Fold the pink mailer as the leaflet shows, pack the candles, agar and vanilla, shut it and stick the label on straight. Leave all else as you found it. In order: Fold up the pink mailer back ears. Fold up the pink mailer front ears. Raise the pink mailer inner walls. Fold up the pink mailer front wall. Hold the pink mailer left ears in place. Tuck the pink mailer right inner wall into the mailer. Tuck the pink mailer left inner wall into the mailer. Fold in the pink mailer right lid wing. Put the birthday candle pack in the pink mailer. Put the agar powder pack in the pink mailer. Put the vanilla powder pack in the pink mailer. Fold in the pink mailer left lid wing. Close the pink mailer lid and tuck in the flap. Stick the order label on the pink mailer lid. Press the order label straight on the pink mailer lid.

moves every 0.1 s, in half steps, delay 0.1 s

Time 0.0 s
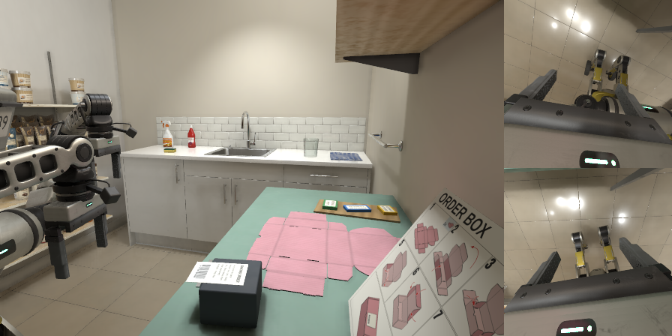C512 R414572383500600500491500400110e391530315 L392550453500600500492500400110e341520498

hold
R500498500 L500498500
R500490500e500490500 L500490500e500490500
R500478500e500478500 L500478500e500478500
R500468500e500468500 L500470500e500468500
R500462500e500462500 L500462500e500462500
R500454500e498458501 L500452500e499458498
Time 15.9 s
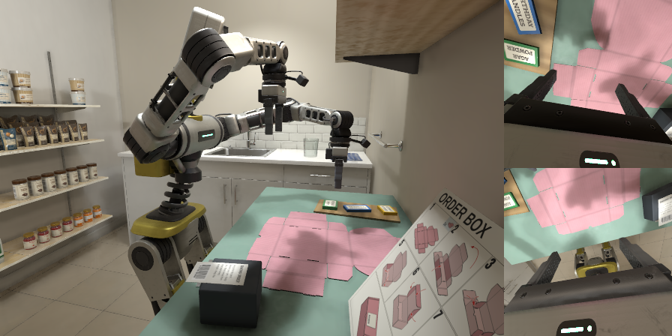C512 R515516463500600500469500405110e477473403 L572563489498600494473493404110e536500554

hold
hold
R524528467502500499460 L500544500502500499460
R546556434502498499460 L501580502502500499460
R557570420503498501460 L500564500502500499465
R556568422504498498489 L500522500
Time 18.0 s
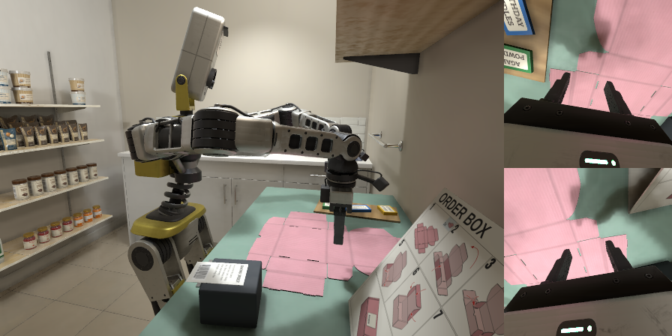C512 R550574412502600506473506404064e482509385 L572574489499600495473494404064e537505553

hold
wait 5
R502536499 L499536498
R504572500501498502500 L501570497498498501500
R506588499 L503588496e507540488
R506582499502498499500 L503582496e506532484
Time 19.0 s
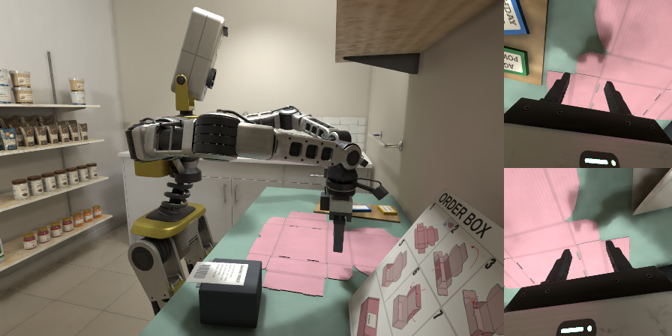C512 R550581413501600506473506404064e483513386 L571581489499600494473494404064e537509552

R502566499 L499566498e506530484
R500550500 L498548501500500500500
R499538503 L500536500
R500528500 L500528500
R499514498 L500516500
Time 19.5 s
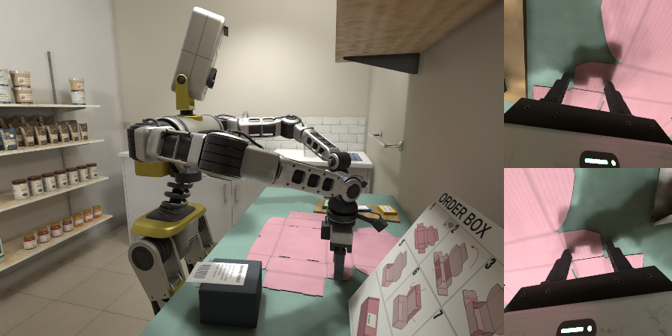C512 R551598413501600507474507404064e485521387 L572598488498600494474494404064e538517549

hold
hold
R503504505 L497504493
R504502514 L496502486
R505502515 L495500485
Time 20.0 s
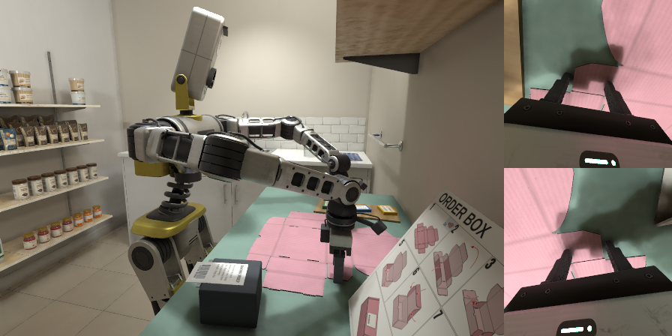C512 R551599413501600506474506404064e485522388 L572599488499600495474494404065e539517549

R504500514 L496498486
R502490510 L498490492
R502478510 L498478492
R502464514 L497464488
R504458518502500499493 L494458483496500502492
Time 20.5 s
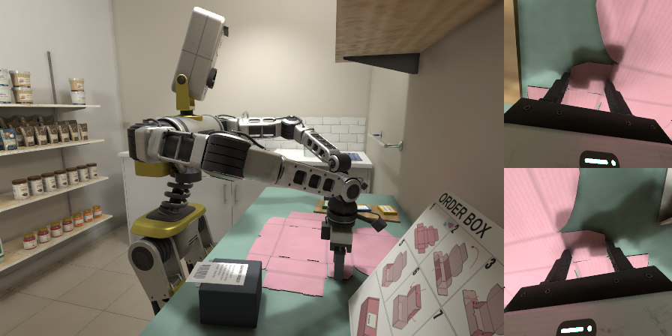C512 R552597414501600505474506404065e486521388 L571597486499600495474495404066e539517548

R507454523504500500500 L493452477495500503500
R508450531508498498488 L492450469492500502485
R511456541512498497500 L487456459490500502500
R512468548514500496490 L487468453488502503491
R512480549514500498500 L487480453486502504500
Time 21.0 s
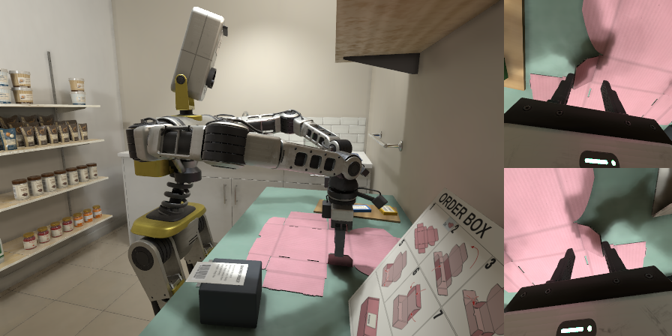C512 R553585419502600508474509404052e486515389 L570585481498600492474491404051e538511547

R513490551514500498492 L488492451485500505491
R513502551516500497500 L487502449485500505500
R513514551516500497494 L487514449485500505494
R512528543514500498500 L488528455486500504500
R509538538510500498496 L489540463490500502496
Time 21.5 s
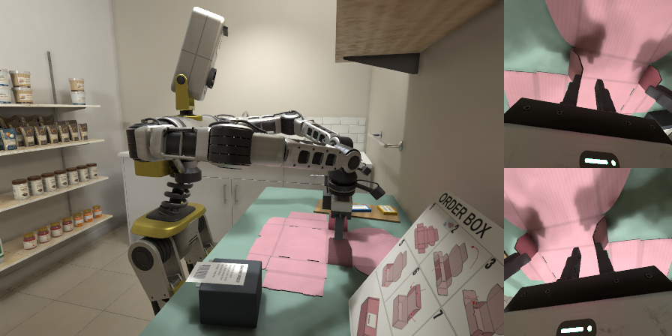C512 R557582433505598521474521406028e489517392 L566582468494598480474479406028e538513543

R506550526 L492550475e500522480
R505548515502500499500 L496546482
R503540505e507514510 L499540494
R501532502 L499532498498500501500
R500518500 L501520502
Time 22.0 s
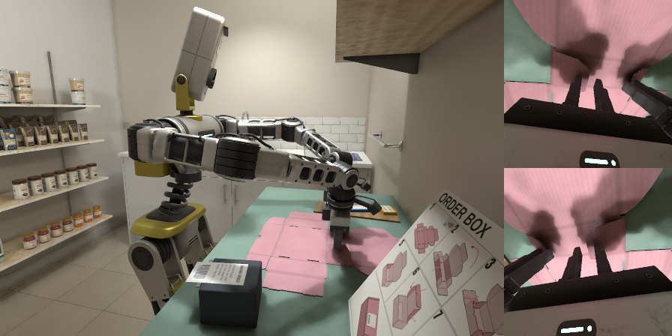C512 R558593439506597525475526407024e491523395 L564593462493597475475475407024e539519538

R499504498 L502504504
R497476488 L503476512
R493450477 L507448523
R491430462496500502500 L510432535504500498500
R482428458493500503540 L505428544508500498540
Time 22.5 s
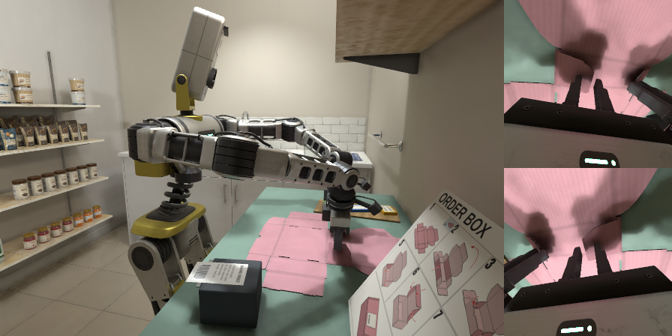C512 R558590436507597525475526407024e490521393 L565590465493597475475474407024e539518541

R451440468492500502500 L474440552510500498500
R418458481492500502500 L439458558508500498500
R398482486493500503500 L419480563508500498500e485460567
R394502486491500504500 L415500564508500498500
R394514486491500504500e439486456 L413514563511500499500
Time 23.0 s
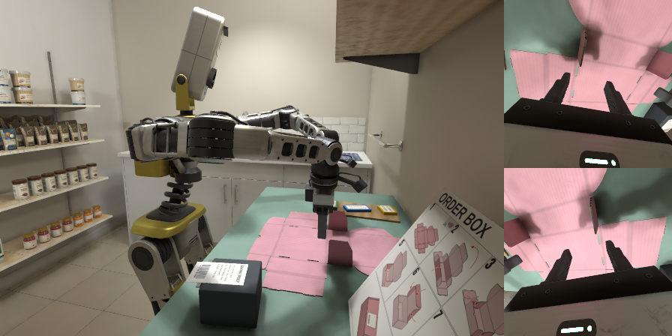C512 R542577429505598518474519405064e478512381 L556577479496598482474481405064e537506556

R395516488493500503500e439488460 L415518563511500499500
R395522488493500503500 L415522563508500498500
R398532491491500504500 L416530560508500498500
R405546496491500504500 L420546551509500500500
R419560501493500503500 L430560540509500500500
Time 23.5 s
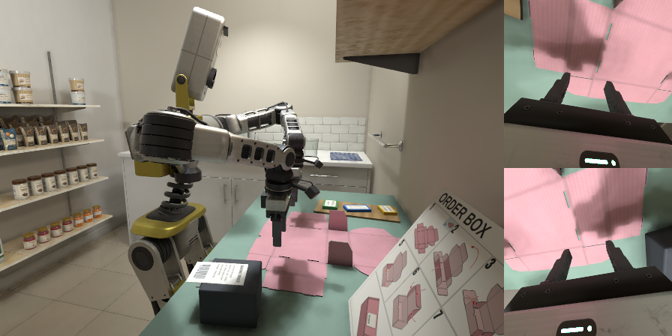C512 R514582426503599510474511404064e462511371 L533582496498599490474489404064e532503570

R452566501 L457566522
R485560501498500501500 L486562507e510524484
R500546500e513514505 L500548500
R500532500 L500532500
R498516501
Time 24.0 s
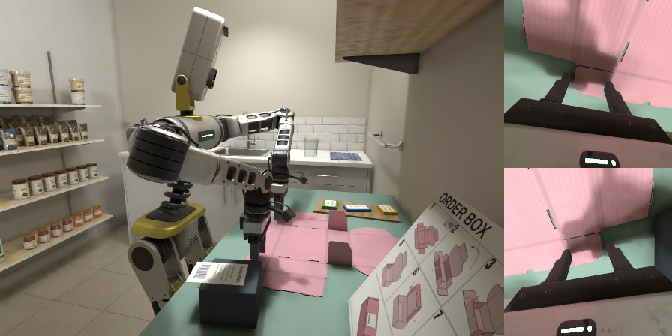C512 R502597426502600507473507404064e460517369 L523598501498600494474493404064e534509568

L500504500
R500504500
L500504500500500500500
hold
hold
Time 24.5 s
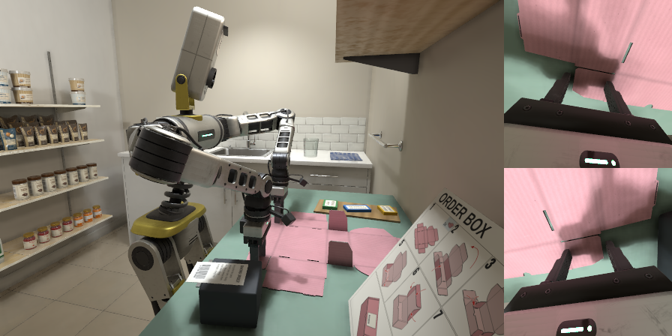C512 R502599426502600506474506404064e460517370 L523599501498600494474494404064e534510567

R502502508 L498502492
R504500514 L497500484
R503500516 L496500482
R502498510 L498498490
R502490508 L498490492
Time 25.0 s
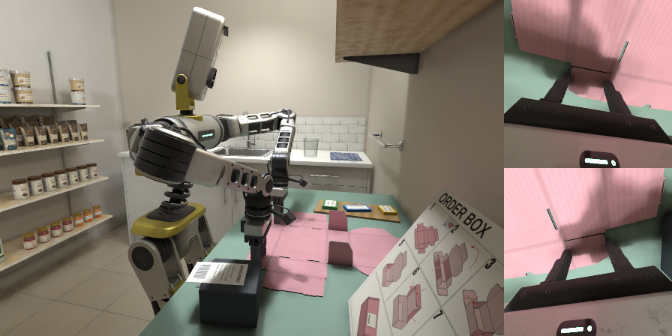C512 R503599427501600506473506404065e462517370 L522599499498600495474494404065e535510565

R502478508 L498478492
R503464512 L497464488
R505458515504498498492 L495458485496500502492
R507454523 L493454477494500501500
R508452531508500498490 L491452467490502502487
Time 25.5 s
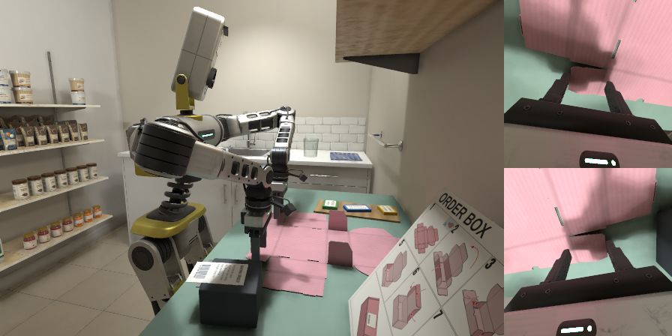C512 R503593428501600505474505404060e462515370 L522593499498600496474495403063e534507565

R512456539512500497500 L490456460488502503500
R512468545514500498490 L488468452486502504489
R514478549516500497500e516490510 L488478451485500505500
R515490550516500497491 L487490449485500505492
R515502550515500495500 L487502449484500503500
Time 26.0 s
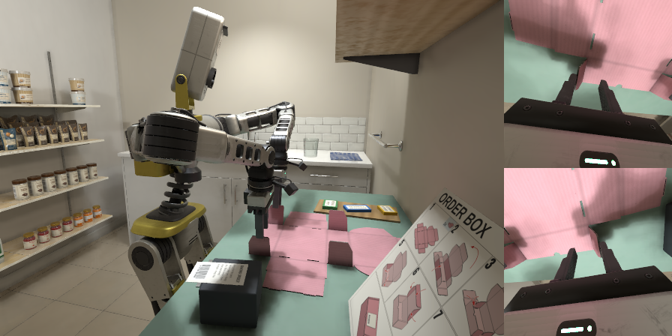C512 R505582438503599513474513404043e465510372 L520582489496599488474487404042e534503563

R514512549515500495494 L487514449484500503494e509512478
R512526545514500496500 L490528456486500504500e510518473
R512538539512498497496 L491538462490500502496
R508548527 L492546475495500503500
R505546515 L496546482
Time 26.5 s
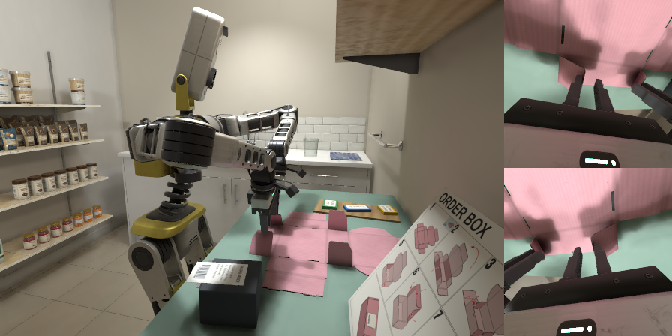C512 R509586450506597524475525407023e471514376 L516586477494597476475475406024e537507556

R501540506 L498540492
R500532500 L500532500
R500520500 L501520502
R499504498 L501506502
R497476488 L503476512
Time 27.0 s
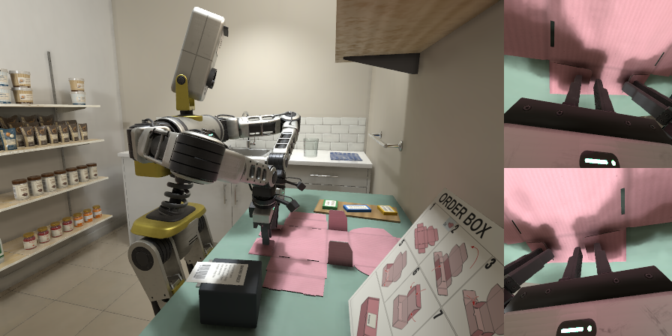C512 R509596452507597525475526407023e474520377 L516596475493597475475474407024e538513552

R493448477 L507448523
R490432465496500502500 L508432536504500498500
R496428453493500503540 L516428543507500497540
R524440438490500502500e470462488 L551440542510500498500e481460544
R552458422490500502500e481472493 L584458542511500499500e483476539
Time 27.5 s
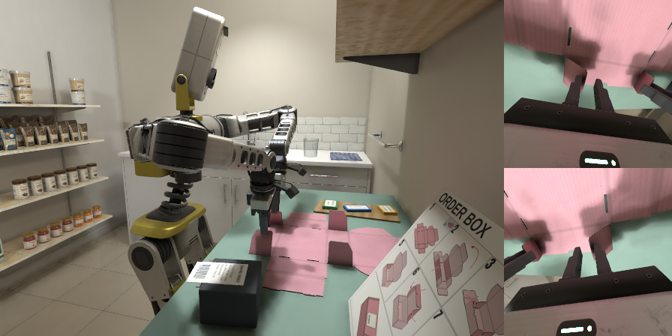C512 R508582444506597523475523406034e466513373 L518582482494597477475477406032e535506561

R555484405488500503500 L596484554511500499500e485496543
R545506394488500503500 L592506569512502497500e485508547
R535522391488500503500 L584522580512500497500e485514543
R528534391490502502500 L578532580512500497500e487516537
R516552399490500502500 L566552579512500497500
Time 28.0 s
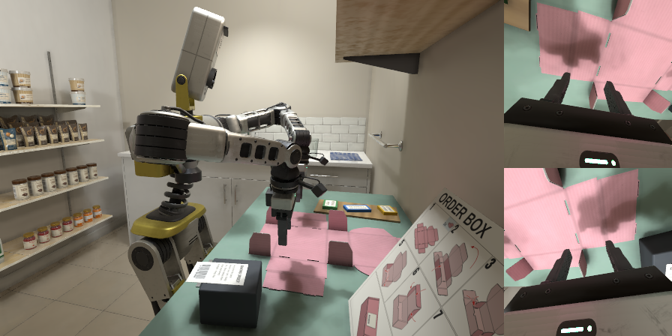C512 R520579419503599513474514404063e461511370 L541579498496599487474486404064e531504573

R505568412490500502500 L548568573510500498500
R499572447492500502500 L526570545505500497500
R500564482 L508562516
R500548500 L500546500
R501532502 L499532498
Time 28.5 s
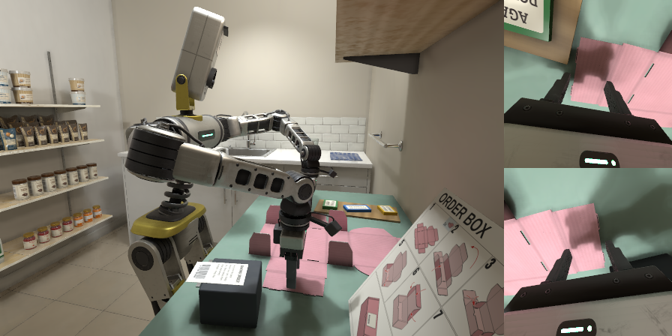C512 R522595401501600507474507404063e459517369 L552595513498600493474493404064e530512578

R501514502 L500516500
R501504502
hold
hold
R502504510 L497504493
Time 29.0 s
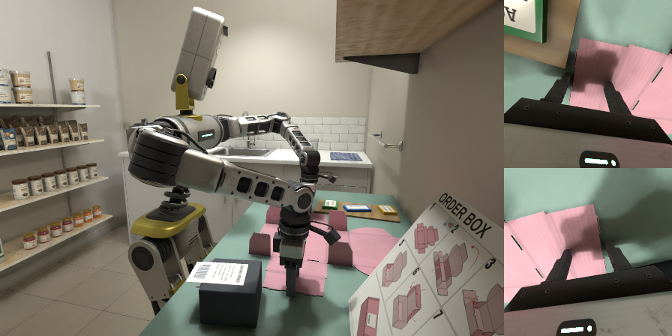C512 R522599401501600506474506404063e460519369 L552599513498600494474494404064e530514577

R505502515 L493502486
R507502519 L492500484
R505500515 L496498486
R503490512 L498490492
R502478510 L498478492
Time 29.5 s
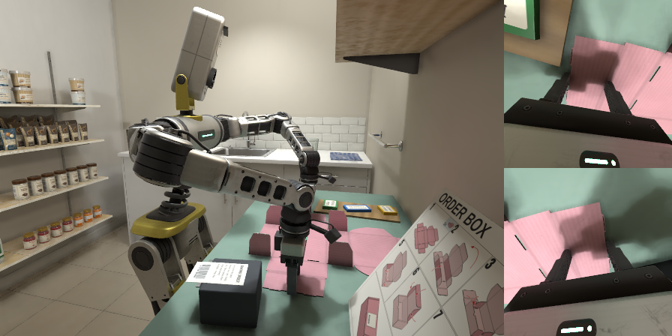C512 R522599403501600505473505404065e461519370 L551599511498600495474494404065e531514576

R504466514 L497466488e498476496
R505460520e501480502 L496460482498500501500e500478496
R506458526e506476504 L494458474e502482490
R507462528 L491462471
R502488513 L495486489
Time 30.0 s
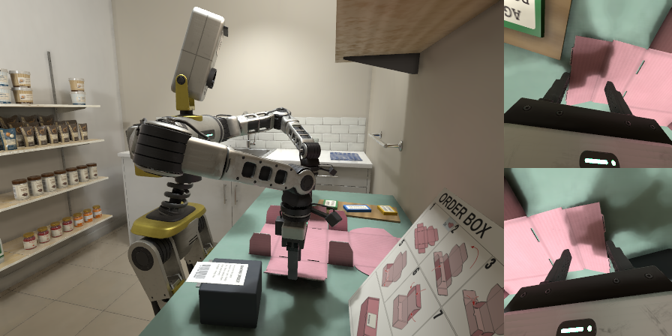C512 R523590405501600505474505404065e461515370 L551590508498600495474495403066e531509575

R497514488 L501514511
R492536475 L506536526
R492544475 L508544525
R494542483 L504542518
R498534492 L502534508
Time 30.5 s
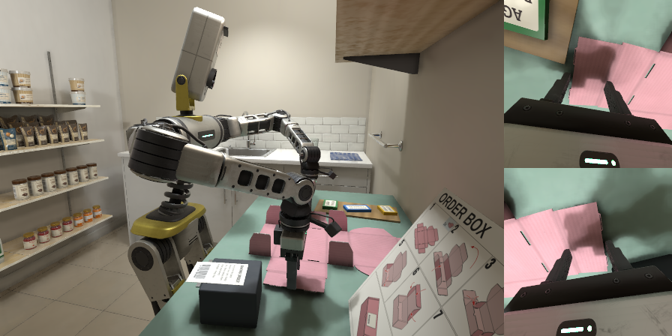C512 R522596401501600506474506404063e460517369 L552596512498600494474494404064e530511577

R499520498 L502520504
hold
hold
R502504510 L497502488
R507498519 L494498478500498500500
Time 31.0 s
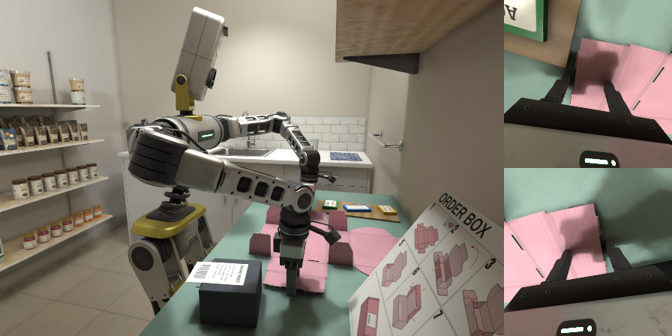C512 R522599401502600506474506404064e460518369 L552599513498600494474494404064e530513577

R508482521502498499500 L494482478
R504462514 L497462488
R504446518 L495446485
R505442520 L494440478e498470496
R507444523 L494442474e500470491
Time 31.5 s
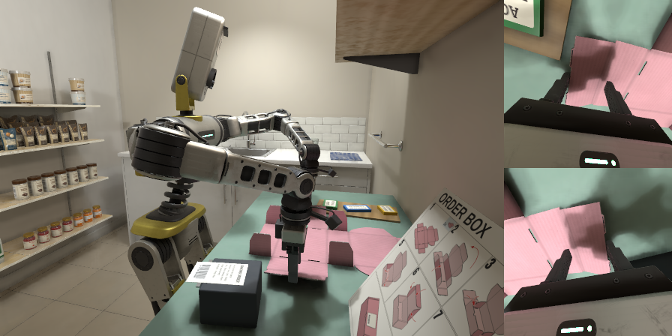C512 R523591405502600506474506404064e461516370 L551591509498600495475494403065e531511576

R507446530503500501494 L493448472498500501493e501476488
R509450533504500500500 L492452469496500502500e501478488
R509452538506500499491 L489452463494502501492
R511458541508500498500 L489458459492502502500
R512464545510500498492 L489464454490500502491
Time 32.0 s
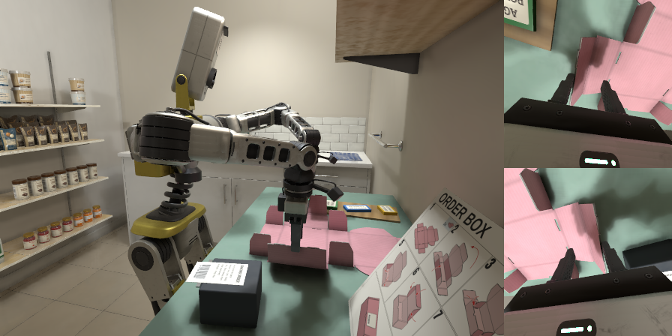C512 R525577412502600509474509404050e463511371 L549577501498600492474491404051e531504573

R512472549510500498500e517482512 L488472451490500502500
R514478553510500498491e519486513 L486478447490500502492
R516484557512500497500 L484484443488500503500
R516490557514500496494 L485490441486500504493
R515498559514500496500 L485500441488500503500
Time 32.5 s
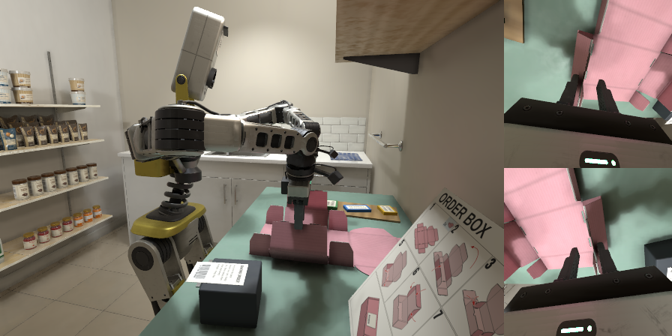C512 R529571426504598518475518405028e468508374 L545571487495598482475482405028e533502566

R515508559514500496495 L485508441490500502496e512504464
R515516555516500497500 L487518444492500502500e511506462
R512522549520500495500 L488518457e509508467
R512528543522500494500 L499492494502500499500e500494491
R511530537522500494500 L509464533508500498500e491476518
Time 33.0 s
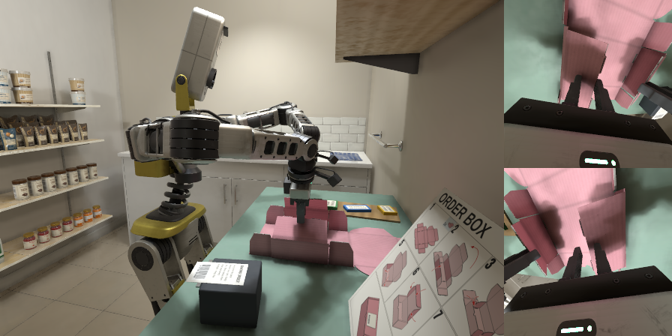C512 R533574441508594532476534409023e473512377 L541573473494597476475475406024e536503557

R508532525520500495500 L513444551514500496500
R503528512516500497500 L512442548516500497500
R498490490500500500500 L508464527
R493446472482500504500 L504488509504500500500
R489424454470500507500 L502498504502500499500
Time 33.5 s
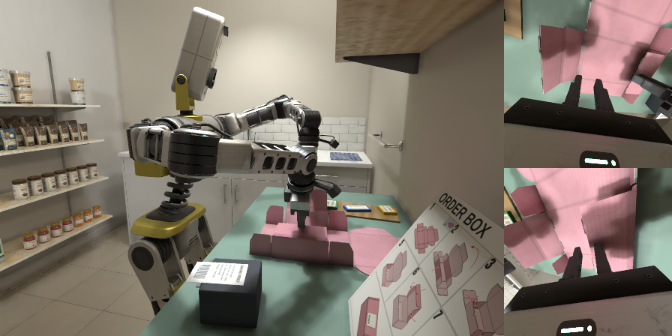C512 R534576444510591541477542412023e473517376 L544562483496599486475485404024e533497561

R484426443467500509500e494434505
R485444441467500509500
R484466452471504509540 L502502495500496500484
R474490483484526508500 L513506472500476504500
R459506513493548503500 L526512448501452511500
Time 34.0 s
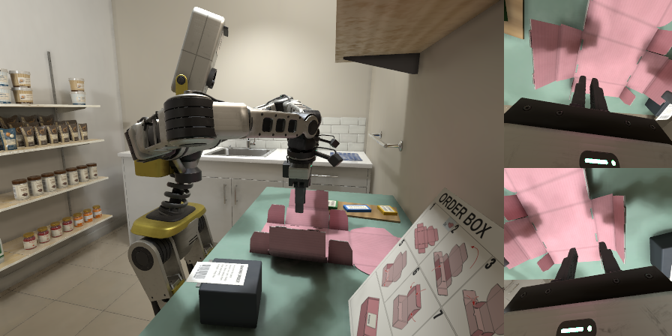C512 R530562431504599515471515405056e472504378 L545562482496599486478486403006e533497561

R452516525497560504500 L534512435500442513500
R452516529497562504500 L535512433499440512500
R453516531497562504500e497482504 L535512433499440512500e506506433
R452514529499562503500e501480506 L535514435499440512500e501510433
R454516529499562503500 L534514435499440512500e501516433
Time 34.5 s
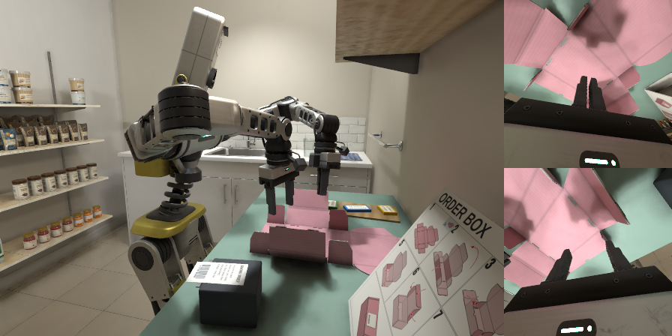C512 R517566438508599508425511435064e469500377 L554565465493598483533487406006e536499544

R455518530500562504500 L532520436499440512500e498520435
R459524530500562504500 L528532438499440512500e496526436
R465532528497562504500 L522542443499440512500e495530443
R474542525497562504500 L513554452499440512500e494532454
R482550524499560503500 L508562461499440512500
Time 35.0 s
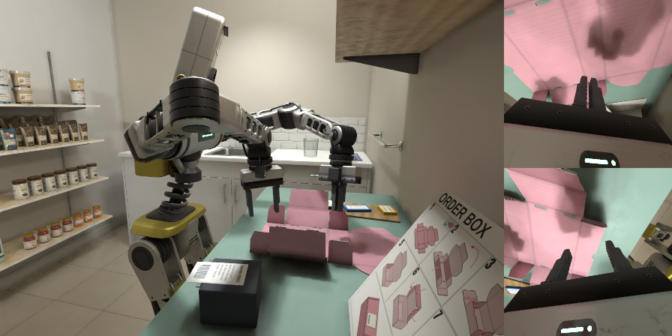C512 R506573446508600502401508486064e473497381 L561573448492597479579493439006e535505526

R494554520499556503500 L503566465498444510500
R501554517499548503500 L502566466498454510500
R503556516501530502500 L502566466498472505500
R503556516 L501566469
R502558510 L501554479
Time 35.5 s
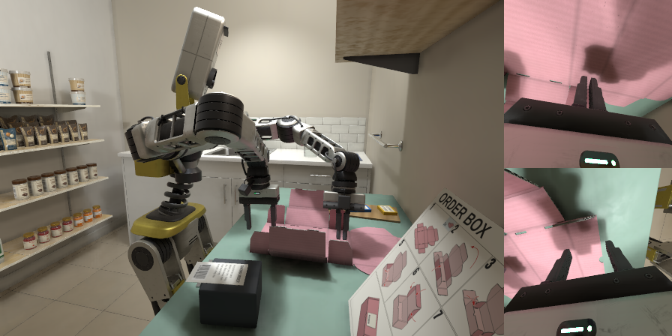C512 R505588451506600499404506526064e483503388 L561591439493597475597501475006e533516515

R502554504 L501542493
R500544500 L500530500
R500530500e508512507 L500522500
R500516500 L501518502
hold
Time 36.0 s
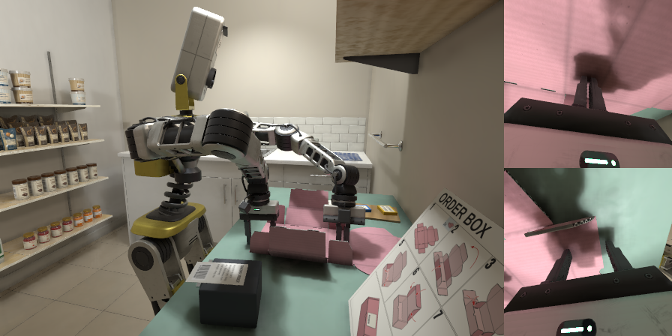C512 R505599452506600499403506525064e487511390 L561598437494596474597500475006e531523511

hold
hold
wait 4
R510502498500502500500
R519500498500504500500
R522500496
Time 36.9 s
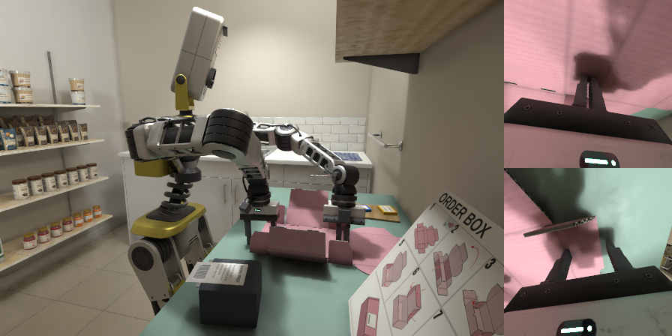C512 R506599452505600499404506526064e487511391 L561598437494596474597500475006e531523511

R514498496
R509486496
R512472497
R514450496
R518430496
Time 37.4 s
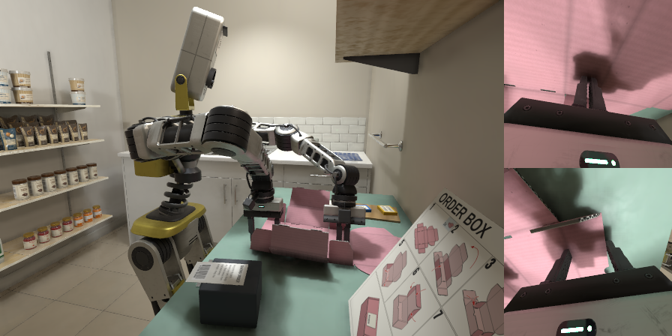C512 R508595452505600499404505527065e487509390 L562598437494596474597499475006e531523511

R527414492
R537406489
R547406487
R549422486e485460501
R517484494
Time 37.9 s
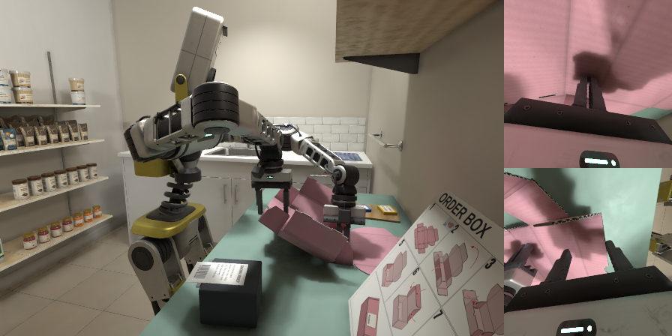C512 R515572450504600499404505527065e482498388 L562598437494596474597499475006e531524511

R482552504
R467590509
R469594508
R473586508
R475572508
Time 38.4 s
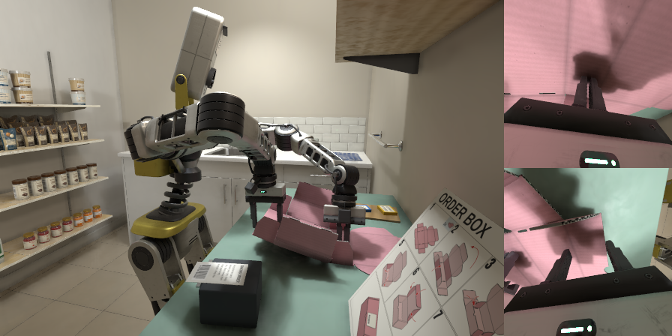C512 R509587452505600499404505527064e484503389 L562598437494596474597499475006e531523511

R484554503
R496538500e510516511
R502522499e507508510
hold
R502502499500500500500
